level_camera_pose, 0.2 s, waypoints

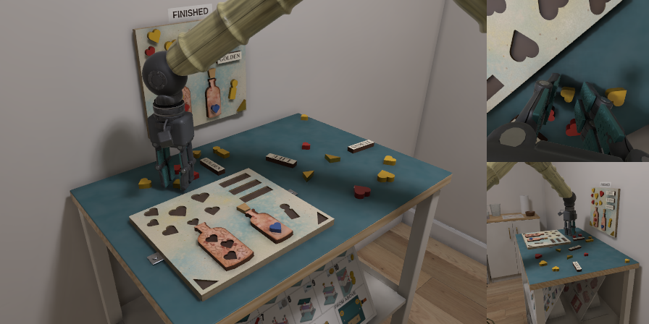R -155 449 772, 0 100 0, -96 0 28, 34. Base. Camera 477, -1 47 88, 100 2 0
R461612443500600500404500528034 B500500500

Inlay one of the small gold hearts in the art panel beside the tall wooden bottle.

R461613443500600500404500528008
